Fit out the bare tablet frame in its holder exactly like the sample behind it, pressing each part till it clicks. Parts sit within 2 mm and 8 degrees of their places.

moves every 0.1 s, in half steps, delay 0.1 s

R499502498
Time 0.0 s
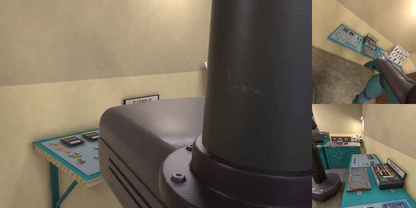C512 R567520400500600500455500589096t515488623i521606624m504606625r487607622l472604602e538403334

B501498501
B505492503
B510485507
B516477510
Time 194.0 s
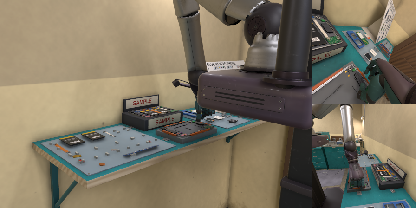C512 R551579541501600499536501593016t517525606i517569608m507544574r490540566l478539559e531444491

R496504501501418502500
R500506500500422502500
R502508499500430502500
R502508499500446502500
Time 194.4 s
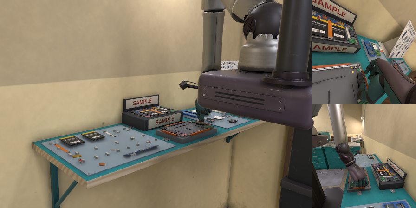C512 R550580542501600500489500599016t517525606i517569608m507544574r490540566l478539559e555442498

R503510497500462502500
hold
R501506496500490502500
hold
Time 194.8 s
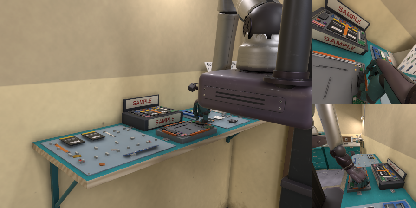C512 R550581542500600500469500595016t517525606i517569608m507544574r490540566l478539559e565443500

hold
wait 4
R501500496
hold
hold
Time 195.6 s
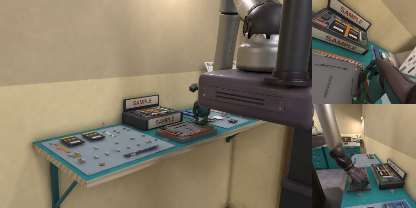C512 R550581542500600500468499595016t517525606i517569608m507544574r490540566l478539559e565444500

hold
R499500498498500500500
R499502498
R499504498
R500506498
R500506498
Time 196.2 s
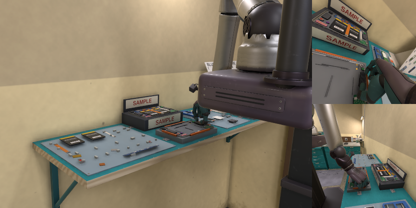C512 R550582542500600499468500595016t517525606i517569608m507544574r490540566l478539559e565444500

R500504498500498498500
R500502498500492498500
R500502498500484500500
R500502498500478500500
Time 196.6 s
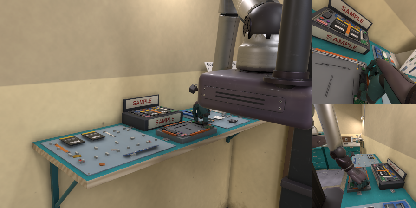C512 R550583542501600500465500594016t517525606i517568607m507544574r490540566l478539559e566445501

R501502496500476500500
R501502496500482500500
R501500496t501500501
R501496496
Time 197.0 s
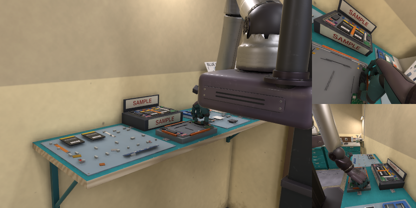C512 R549583542500600500454500589016t517525606i517568607m507544574r490540566l478539559e572445501

R501490496i500500501
R501480496
R500472498
R500476498t499500500
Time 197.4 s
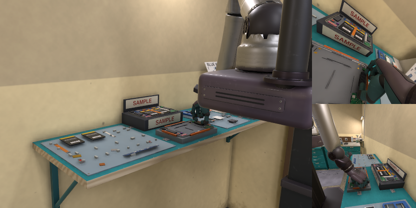C512 R550581542500600500454500589016t518525607i517569608m507544574r490540566l478539559e573443499

hold
hold
hold
hold
hold
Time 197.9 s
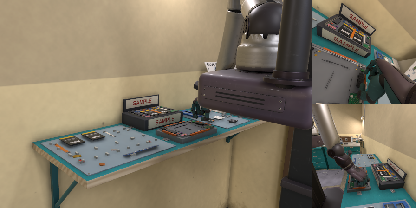C512 R550579542500600500454500589016t517525607i517569608m507544574r490540566l478539559e573442499

R502510499
R502520499
R502524499
R500518498
R500510498
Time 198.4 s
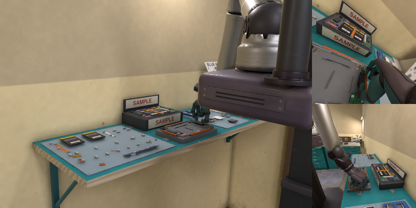C512 R550582542500600500454500589016t517525607i517569608m507544574r490540566l478539559e573445500

R500506498502498500500
R500504498502492500500
R500504498500484500500
R500504498500484500500
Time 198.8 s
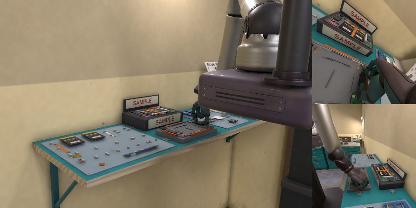C512 R550583542500600500451500587016t517525607i517568608m507544574r490540566l478539559e575446501

R500506498t501500500i500501500
R501510496
R501514496
R501518496
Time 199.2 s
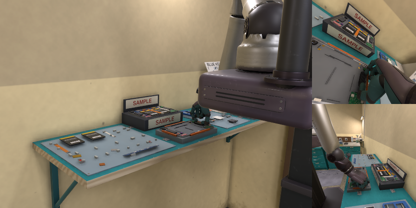C512 R550583542500600501447499585016t517525606i517568606m507544574r490540566l478539559e577446501

R501522496
R501528496i499501502
R501530496t500503500i500498501m500500499r500500499
R500532498t501508499i501493499m500500497r500500497l501501498
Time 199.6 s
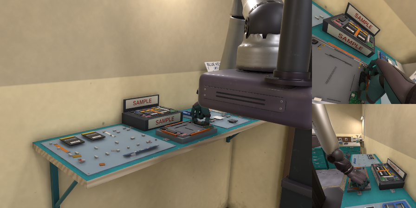C512 R550583542500600501446499584015t517526604i517569606m507544574r490540566l478539559e577447501

R500528498t501513497i502488497
R499514498t502517496i503484495m500500497r500500497l501501497
R499500498i502489497m500500497r500500497
R498492501498490500500t501507501i500497501m500500497r500500497l500500498
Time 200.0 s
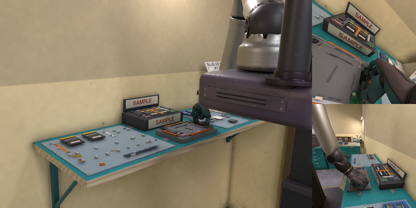C512 R550584542500600501447499585000t517536601i520557601m507544571r490540563l479540557e577447501

R499486498500482500500t500496504i499504504m500500497r500500497l500500498
R500468498500484500500t499484506i497514507m500500502r500500502l500500502
R503456497t499485505i498512505r500500503l500500502
R502460499m499500506
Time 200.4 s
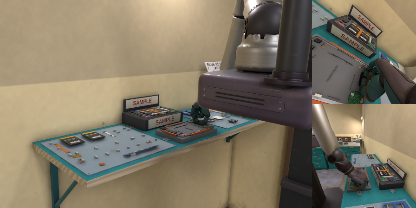C512 R550581542500600500440500580007t518532605i518564607m507543569r490540562l479540556e583445499

Rt499497500r500500502l500500502
Rr500500502
Rm500500501r500500502
hold
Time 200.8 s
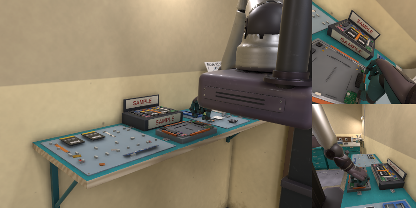C512 R550577542500600500440500580015t517526606i517568608m506543574r490540565l478540559e584443498

Rl500499501
R491492494500496500500t499489502i498511502
R476482488500488500500t499487505i498513504
R449476479500476500500
R417476467502462500500
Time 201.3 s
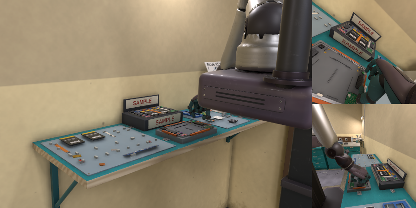C512 R546575541500600500435500576033t516514610i515580611m506543574r490540566l478539560e585441497

R389480458501450502500
R366486449500440502500
R367492447498440500500
R383494455500446500500
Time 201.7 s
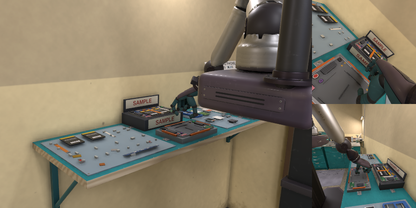C512 R525573533500600499414501552035t516513611i515581612m506543574r490540566l478539560e589446498

R401492465502454500500
R409490469501458502500
R390492463501452502500
R368496451500442502500
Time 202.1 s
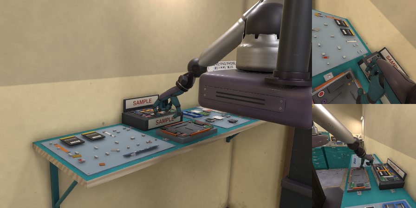C512 R508572528500600500404500527035t516513611i515581612m506543574r490540566l478539560e602466502

R351498443500434502500e442620543
R346500441500430502500e413616542
R344502439500430502500e390606539
R344502439500430502500e365592531
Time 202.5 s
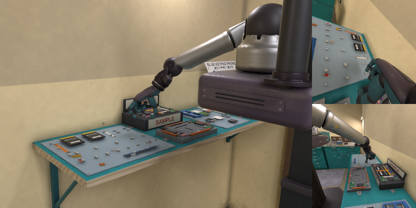C512 R483572518500600500401500487035t516513611i515581612m506543574r490540566l478539560e589485509

R344504439500430500500e345582519
R348508440500430500500e332572506
R359512445500434500500e331564491
R374516450500442502500
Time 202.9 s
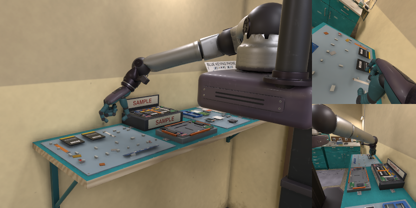C512 R456574509501600499414500449035t516513611i515581612m506543574r490540566l478539560e562498511

R406520462500456502500
R438524474500472502500
R468520486501484502500
hold
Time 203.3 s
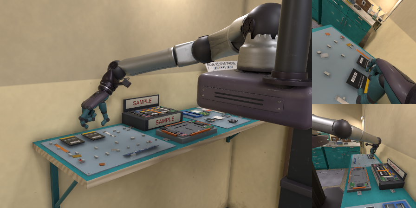C512 R444577504500600499426500433035t516513611i515581612m506543574r490540566l478539560e546503508

hold
R502498500500500500500
hold
hold
R500498498
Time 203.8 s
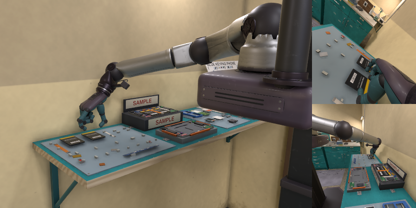C512 R443578503500600499427499431035t516513611i515581612m506543574r490540566l478539560e544504507

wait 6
R502498500
hold
hold
hold
R504512501502502500500
R504524501
R504532501
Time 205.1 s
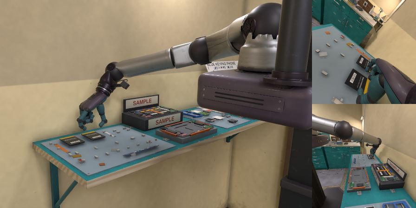C512 R443579504500600500427500432035t516513611i515581612m506543574r490540566l478539560e544505507

R502528500
R502522499
R502518499
R502512499
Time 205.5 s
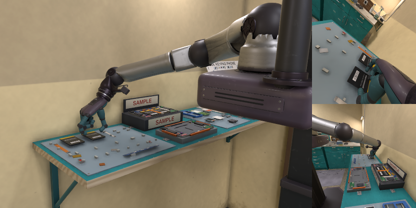C512 R443584504500600500427500432035t516513611i515581612m506543574r490540566l478539560e543507506

hold
R500502500
hold
hold
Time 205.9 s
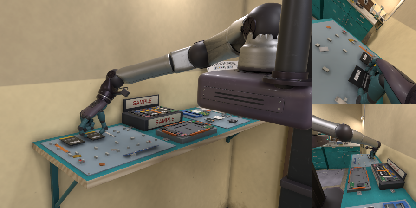C512 R443585504500600500427500432035t516513611i515581612m506543574r490540566l478539560e543507506

hold
Rt501505495i501495495
hold
R502498499t500504496i501496497
Rt499500501i500498500
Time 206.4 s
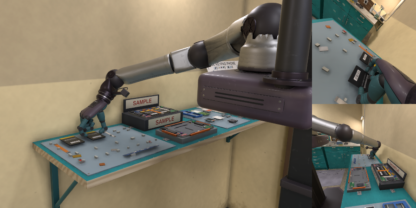C512 R443586504500600500427500432031t517516608i516580608m506543574r490540566l478539560e543507506

Rt498502501i500494499m500500498r500501499l501500499
Rt499505500i501491498m500500497r500500497l501500497
Rt500508499m500500497
R502494499m500500497r500500497
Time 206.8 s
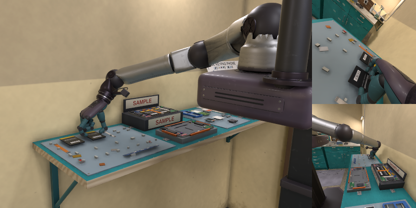C512 R443586504500600500427500432032t516514609i516578608m506543572r490540564l479539558e543507506

R502488499m500500497r500500497l501501497
R502482499m500500497
R502478499m500500497r500500497e501496502
R502474499m500500497r500500497l500500498
